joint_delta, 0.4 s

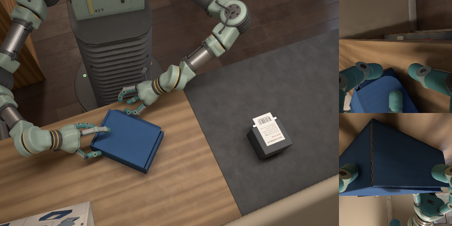R joints 73 40 -65 72 -86 94 27, 571 -144 920, -8 80 -60, -85 26 45, 97, tips 0 -58 147, 49 29 147, -48 28 147. L joints 105 31 -124 108 -38 25 140, 454 -21 886, -6 -76 -64, -49 59 -65, 36, tips 0 26 147, 22 -13 147, -22 -12 146. Torso joints 276. Base. Camera 980 -70 2024, -36 16 -92, 26 96 6

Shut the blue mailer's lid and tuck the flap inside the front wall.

R500499500499501501499498t500504500i501500500m500500500 L483519508515519474516503t500500499i500500500m496497502 B500500500
